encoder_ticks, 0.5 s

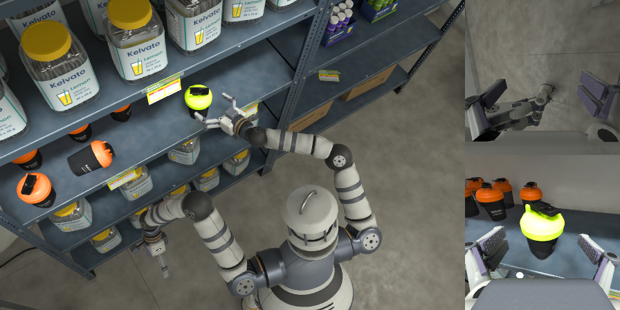R joints 148 -2 66 69 63 34 -103, 624 144 1113, 86 44 -27, 46 -89 0, 120. L joints 157 12 -41 112 -4 -47 -116, 205 467 791, -49 7 -87, 86 24 -46, 120. Torso joints 388. Camera -125 396 2344, 39 -20 -90, -32 -95 7
3733,2022,2796,2832,2763,2431,881,120,3836,2186,1585,3318,2005,1516,729,120,388

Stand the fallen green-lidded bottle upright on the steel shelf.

3798,2092,2807,2980,2741,2475,946,120,3837,2185,1585,3319,2005,1517,729,120,388
